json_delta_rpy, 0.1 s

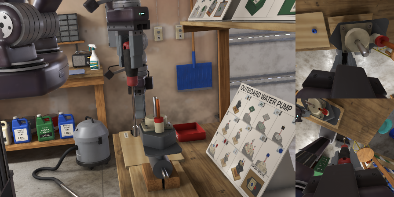R 330 -307 432, -1 0 -100, 58 -82 -1, 32. L 368 -62 237, 1 0 -100, -25 -97 0, 19. Base. Camera 267 -1110 533, 12 97 -23, 99 -14 -7

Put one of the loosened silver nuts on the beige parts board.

{"right": {"grip": 0.24}, "left": {"position": {"x": -0.4, "y": 0.3, "z": -2.7}}}
